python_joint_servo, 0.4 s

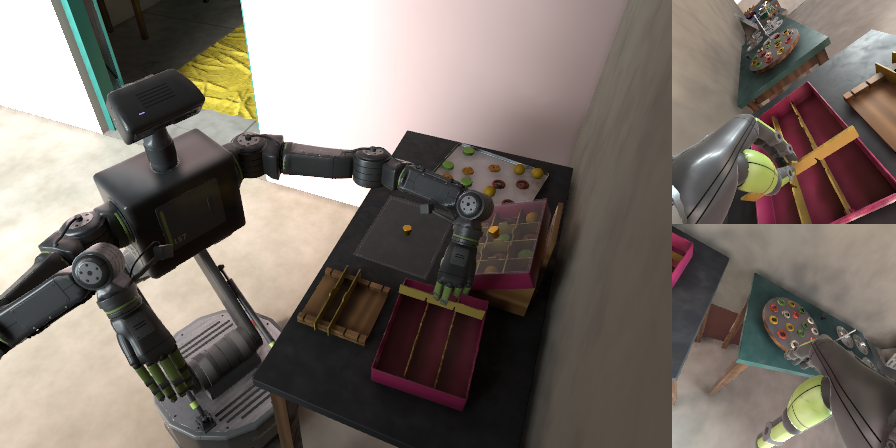R joints 99 63 -63 123 -100 98 -124, 424 -250 238, 0 0 -100, 100 0 0, 96, tips 15 -12 123, 21 106 124, 4 106 125, -13 107 122, -28 104 102. L joints 88 40 -73 40 115 -83 -65, 616 320 108, -1 -8 -100, -43 90 -7, 0, tips 15 -39 124, 24 -53 125, 6 -53 125, -11 -42 56, -22 -42 51. Torso joints 326. Base. Camera 998 -361 1053, -53 49 -69, 69 73 -2
right.servo_j([1.722, 1.104, -1.097, 2.140, -1.739, 1.706, -2.168])
right.gripper.move(0.096)
right.move_thumb(0.015, -0.012, 0.123)
right.move_index(0.021, 0.106, 0.124)
right.move_middle(0.004, 0.106, 0.125)
right.move_ring(-0.013, 0.107, 0.122)
right.move_little(-0.028, 0.104, 0.102)
left.servo_j([1.529, 0.705, -1.281, 0.705, 2.010, -1.442, -1.129])
left.gripper.move(0.000)
left.move_thumb(0.015, -0.039, 0.124)
left.move_index(0.024, -0.053, 0.125)
left.move_middle(0.006, -0.053, 0.125)
left.move_ring(-0.011, -0.042, 0.056)
left.move_little(-0.022, -0.042, 0.051)
torso.move(0.326)
base.move(0.000, 0.000, 0.000)

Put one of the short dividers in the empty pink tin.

left.servo_j([1.493, 0.712, -1.271, 0.723, 2.005, -1.404, -1.149])
left.move_thumb(0.015, -0.050, 0.120)
left.move_index(0.023, -0.049, 0.123)
left.move_middle(0.006, -0.048, 0.122)
left.move_ring(-0.011, -0.043, 0.056)
left.move_little(-0.021, -0.041, 0.052)
